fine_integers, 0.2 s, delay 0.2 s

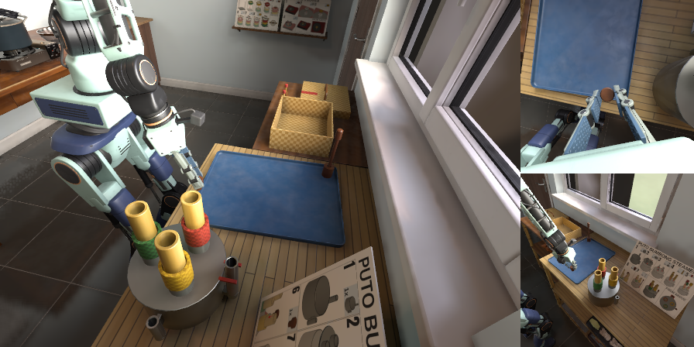R 390 -184 130, 28 13 -95, 44 -90 0, 29. Base. Camera 634 -643 586, -12 75 -66, 98 20 6
39040,-18406,13027,-29630,-6799,-4664,2859,0,0,0

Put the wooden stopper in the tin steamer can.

41948,-22269,21517,-30391,-3914,-4671,0,-3,-6,0
